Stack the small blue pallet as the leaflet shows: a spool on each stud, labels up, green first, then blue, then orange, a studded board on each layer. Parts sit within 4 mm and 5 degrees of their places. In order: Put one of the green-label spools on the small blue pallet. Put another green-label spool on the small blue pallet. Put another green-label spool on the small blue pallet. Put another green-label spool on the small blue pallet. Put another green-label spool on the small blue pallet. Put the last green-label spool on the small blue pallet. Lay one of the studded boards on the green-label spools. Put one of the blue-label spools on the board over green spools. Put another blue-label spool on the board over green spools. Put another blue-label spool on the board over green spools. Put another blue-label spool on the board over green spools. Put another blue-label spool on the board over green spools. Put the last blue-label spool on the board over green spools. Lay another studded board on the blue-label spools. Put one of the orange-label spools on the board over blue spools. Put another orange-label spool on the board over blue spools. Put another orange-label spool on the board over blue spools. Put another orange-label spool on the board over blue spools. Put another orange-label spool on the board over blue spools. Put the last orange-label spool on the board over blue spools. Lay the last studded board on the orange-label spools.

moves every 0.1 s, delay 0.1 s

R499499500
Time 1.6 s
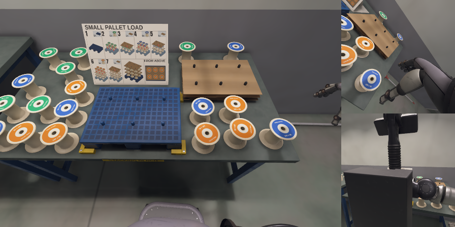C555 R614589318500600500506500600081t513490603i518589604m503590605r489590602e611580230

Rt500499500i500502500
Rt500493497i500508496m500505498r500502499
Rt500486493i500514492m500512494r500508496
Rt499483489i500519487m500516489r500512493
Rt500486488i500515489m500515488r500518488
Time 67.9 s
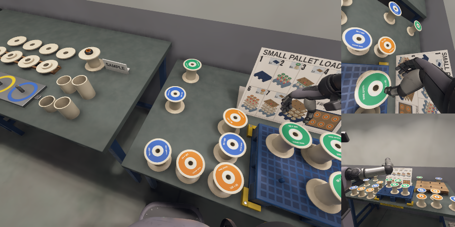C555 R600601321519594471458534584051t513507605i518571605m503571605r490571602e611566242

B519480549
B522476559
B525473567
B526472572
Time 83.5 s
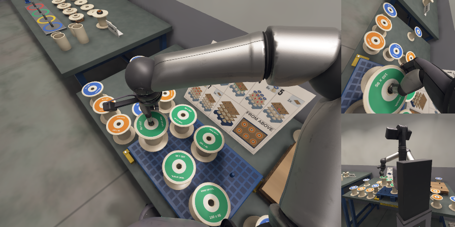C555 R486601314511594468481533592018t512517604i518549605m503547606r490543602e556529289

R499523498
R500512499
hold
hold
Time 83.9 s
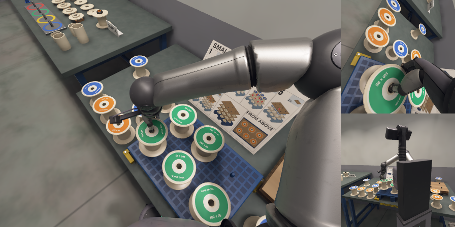C555 R486611314511594469481532593018t512518604i518549605m503547606r490542602e554531291

hold
R499503498500500497500
R499507497500500495500
R499511497500500495500
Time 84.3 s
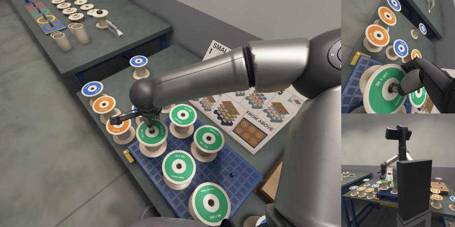C555 R486612313513594469481533593018t512518604i518549605m503547606r490542602e554532291

R499513498
R499515499
R500515499t501513497i500495498m501494497
R500512500
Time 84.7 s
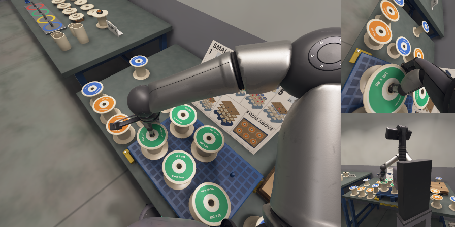C555 R486617313516594469483533593018t512518604i518549605m503547606r490542602e550532292

R499508499
R499504500
hold
R499500499
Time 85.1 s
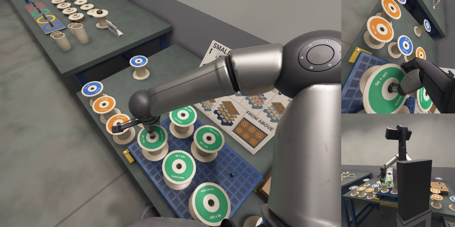C555 R486619313516594469483533593018t513518604i518549605m503547606r490542602e549533293

R499500499
hold
Rt500510498i499497499m500495497
R499500500t500503500i500499500m500498500
R499499500t500499500i500501500m500501500r500501500
R499499502t500498500i500502500m500502500r500503500
R499499503t500497500i500503500m500504500r500504500
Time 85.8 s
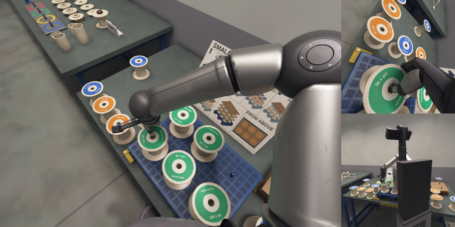C555 R486620313516594469483533593020t513516604i518550605m503547606r490542602e549533293

R498499504t500496500i500504500m500505500r500505500
R499499504t500489500i500515500m500516500r500520500
R499498504t500485499i500518500m500520499r500524501
R499495503t500487499e501501501
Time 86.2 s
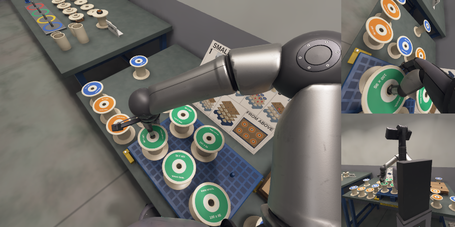C555 R486619314516594469482533593032t513511604i518556605m503554606r490550602e549534293

R499489501t500496500m501509500r500511500e503498499
R499485499t501501500i499503500e504496497
R500487498t500503500e503496497
Rt500502500e501498498
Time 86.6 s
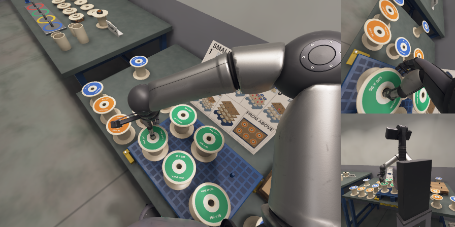C555 R485617315516594469483533593057t513502604i518570605m504571605r490571603e550533293

Rt499503500
Rt500504500
hold
R499498499
R500491499
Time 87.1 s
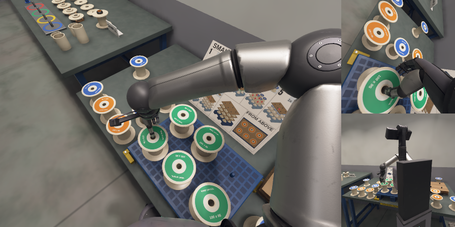C555 R486615315516594469483533593053t513506604i517571605m504571606r490571602e550533292

R500481500501500499500
R500467500e507489491
R500454500e509486488
R500444499e511485486
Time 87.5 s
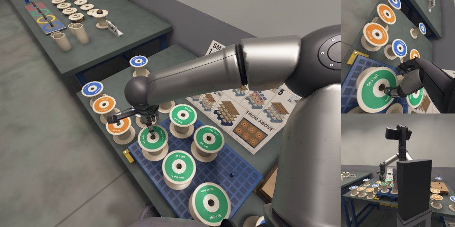C555 R486609315516594470483533593052t513507604i517571605m504571606r490571602e551530291

R501438499e510483484
R507436499500500500500e513484482
R515438500e518485481
R528444502501500501500e528490480
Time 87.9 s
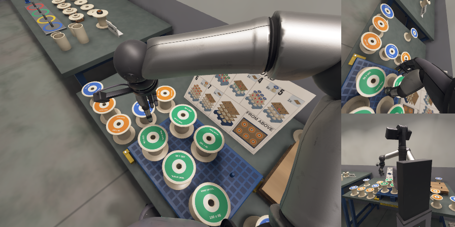C555 R486588315516594470483532593052t513507604i517571605m504571606r490571602e555525285

R540452504502500501500e535495479
R550461505502500501500e542500478
R556468505e544505477
R559475505502500501500e545510477
